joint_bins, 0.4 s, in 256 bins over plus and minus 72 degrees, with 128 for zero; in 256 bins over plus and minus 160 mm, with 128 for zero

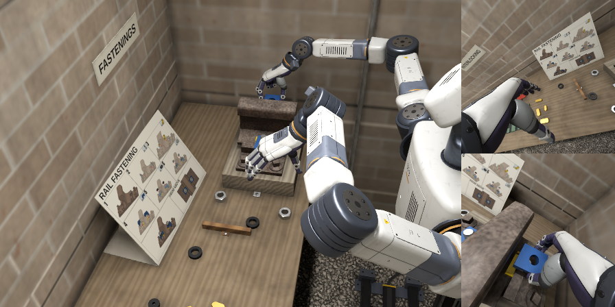R joints 66 98 -74 78 113 -48 -14, 452 -660 193, 3 17 -99, 98 -18 -1, 50, tips 15 13 125, 24 78 126, 7 78 125, -10 43 56, -22 42 51. L joints 126 10 -91 106 -92 89 -85, 447 -70 399, 0 0 -100, -100 0 0, 96, tips 15 12 123, 21 -106 124, 4 -106 125, -13 -107 122, -28 -104 102. Torso joints 707. Base. Camera 458 796 1223, 8 -74 -66, -100 -6 -6

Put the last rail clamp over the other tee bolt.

127 127 127 128 129 130 127 94 128 128 128 128 128 128 128 128 128 128 128 128 128 128 128 128 128 128 128 128 128 128 255 128 128 128 128 128 128 128 128 128 128 128 128 128 128 128 128 128 128 128
